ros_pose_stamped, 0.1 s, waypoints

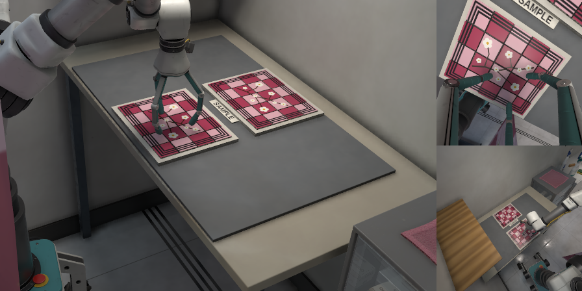R 460 -22 55, 0 1 -100, 22 -98 -1, 88, tips 0 -50 199, 44 26 200, -44 25 199. Base. Camera 88 -1283 922, 30 76 -58, 94 -33 6
pose: {position: {x: 0.4598, y: -0.0219, z: 0.0549}, orientation: {x: -0.994, y: -0.108, z: 0.001, w: 0.003}}
gripper: {position: 0.0883}
thumb: {thumb_x: 0.0000, thumb_y: -0.0503, thumb_z: 0.1995}
index: {index_x: 0.0441, index_y: 0.0258, index_z: 0.1995}
middle: {middle_x: -0.0437, middle_y: 0.0249, middle_z: 0.1995}
base: {forward: 0.0000, left: 0.0000, turn_left: 0.000}

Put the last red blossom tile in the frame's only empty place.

pose: {position: {x: 0.4503, y: -0.0186, z: 0.1049}, orientation: {x: -0.995, y: -0.104, z: -0.001, w: 0.002}}
gripper: {position: 0.0891}
thumb: {thumb_x: 0.0000, thumb_y: -0.0506, thumb_z: 0.1992}
index: {index_x: 0.0443, index_y: 0.0262, index_z: 0.1994}
middle: {middle_x: -0.0438, middle_y: 0.0253, middle_z: 0.1994}
base: {forward: 0.0000, left: -0.0003, turn_left: 0.000}
